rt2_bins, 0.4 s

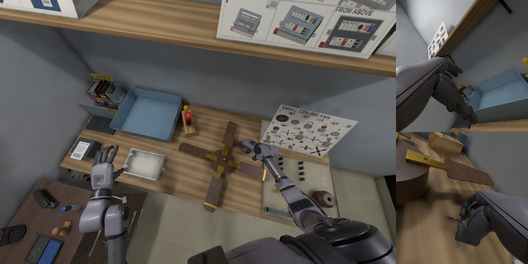R 378 -402 -1, -3 13 -99, 97 23 0, 7, tips 15 31 109, 22 61 110, 5 44 74, -11 40 66, -27 37 59. L 448 280 328, 70 -12 -71, -70 12 -71, 96, tips 15 12 123, 26 -105 124, 5 -106 125, -16 -106 122, -40 -102 103. Base. Head -18 66. Camera 217 -18 915, 39 -13 -91, -31 -95 0

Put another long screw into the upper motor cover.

0 128 128 126 128 128 128 238 128 128 128 128 128 128 128 128 128 128 128 128 128 128 128 128 128 128 128 128 128 0 128 128 128 128 128 128 128 128 128 128 128 128 128 128 128 128 128 128 128 128
